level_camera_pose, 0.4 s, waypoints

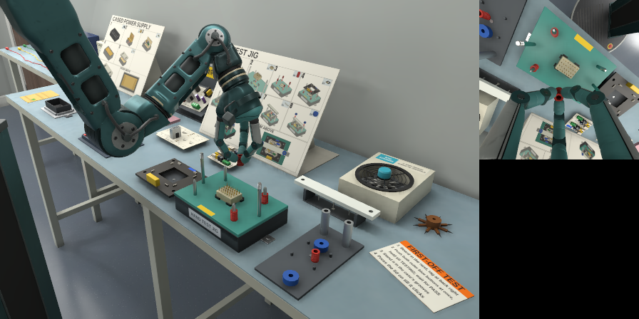R -3 421 824, 0 100 -1, -74 1 68, 10, tips 0 -13 151, 11 6 151, -12 7 151. Base. Camera 567, 0 46 89, 100 1 0
R499605456500600499426501568010t500500500i500500500m500500500 B500500500

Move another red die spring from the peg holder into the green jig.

R491611470500600500410500544000t500510495i487492492m513492492
